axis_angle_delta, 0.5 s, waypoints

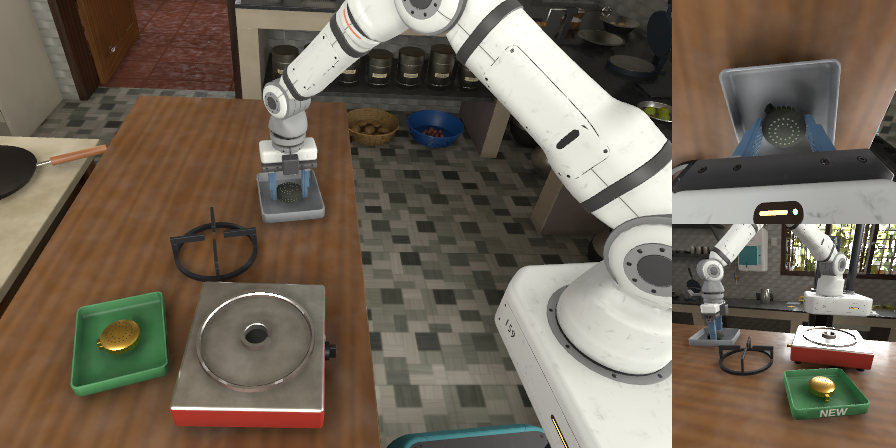R 476 -475 22, -1 -1 -100, -100 -9 1, 55. Base. Camera 503 336 642, -12 -74 -66, -99 12 5

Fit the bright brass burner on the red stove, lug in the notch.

position: 0.0 0.0 0.0; gripper: 7.6
base: 0.0 0.0 0.0
